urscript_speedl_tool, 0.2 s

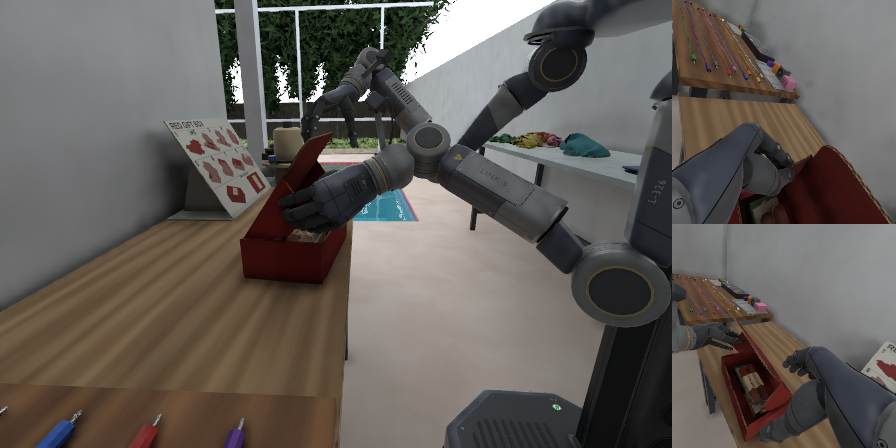R -7 58 776, 2 91 -42, -87 -19 -45, 88, tips 15 -5 125, 22 98 125, 4 98 125, -13 99 122, -27 96 106. L -79 144 536, -81 38 44, 42 -14 90, 0, tips 16 -38 125, 22 -50 125, 4 -52 125, -12 -52 121, -27 -49 110. Base. Camera 1064, 0 32 95, 100 1 0

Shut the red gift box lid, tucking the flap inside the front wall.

speedl(in_tool([0.083, 0.166, -0.032, 0.02, -0.49, 0.51]), a=5) # right
rq_move(22) # right
set_thumb([0.000, 0.000, 0.000]) # right
set_index([0.000, 0.000, 0.000]) # right
set_middle([0.000, 0.000, 0.000]) # right
set_ring([0.000, 0.000, 0.000]) # right
set_little([0.000, 0.000, 0.000]) # right
speedl(in_tool([0.000, -0.001, -0.001, 0.00, 0.00, 0.00]), a=5) # left
rq_move(255) # left
set_thumb([0.000, 0.000, 0.000]) # left
set_index([0.000, 0.000, 0.000]) # left
set_middle([0.000, 0.000, 0.000]) # left
set_ring([0.000, 0.000, 0.000]) # left
set_little([0.000, 0.000, 0.000]) # left
set_base([0.000, 0.000, 0.00])
